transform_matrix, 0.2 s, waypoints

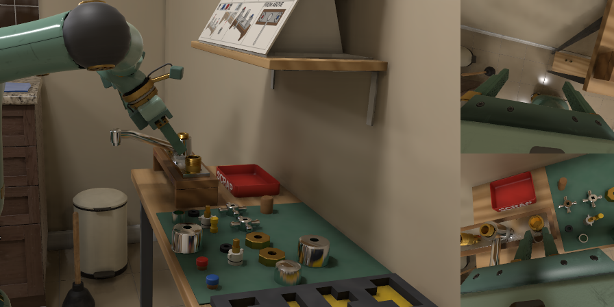R 520 -150 120, 58 1 -82, 1 -100 0, 22. L 473 309 120, 34 0 -94, 0 -100 0, 110. Base. Camera 298 -1183 385, 30 92 -25, 95 -30 4
right matrix: 0.816 0.009 0.578 0.520 0.007 -1.000 0.005 -0.150 0.578 0.000 -0.816 0.120; gripper: 0.022
left matrix: 0.940 -0.004 0.342 0.473 -0.003 -1.000 -0.004 0.309 0.342 0.003 -0.940 0.120; gripper: 0.110
base: 0.000 0.000 0.000

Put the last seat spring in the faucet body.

right matrix: 0.820 -0.004 0.572 0.547 -0.004 -1.000 -0.003 -0.148 0.572 0.000 -0.820 0.120; gripper: 0.000
left matrix: 0.940 -0.004 0.342 0.474 -0.003 -1.000 -0.004 0.308 0.342 0.002 -0.940 0.120
base: 0.000 0.001 0.000
